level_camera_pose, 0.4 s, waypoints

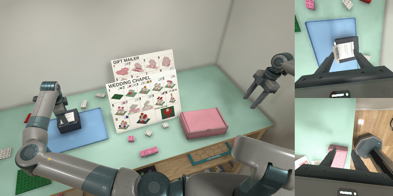R 535 774 759, -25 97 -4, 17 0 -98, 62. L -471 868 746, -8 98 19, -34 -21 92, 80. Base. Camera 987, -1 70 72, 100 1 0
R634694440475597496517500402062 L382717437492598519466479592080 B500500500

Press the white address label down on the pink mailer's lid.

L383717433494599515466483593000
